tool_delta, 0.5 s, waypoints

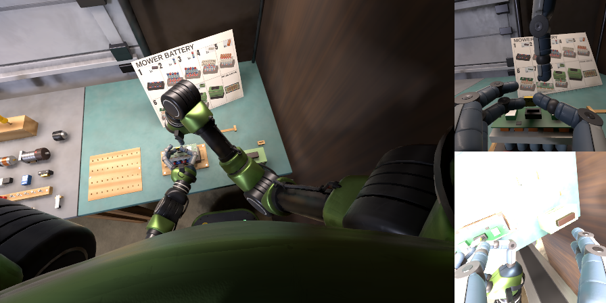R -97 659 306, 36 93 -2, 93 -36 -5, 126, tips 0 -75 146, 12 74 147, -12 74 147. L -186 722 306, -28 2 96, 95 18 27, 15, tips 0 12 129, 12 -26 139, -12 -14 131. Base. Head -7 68. Camera 1721, 0 93 37, 100 0 0

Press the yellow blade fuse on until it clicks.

R499497500501500500500 L501501499500500500485t500497499i500500500m500504498 B500500500 E495495
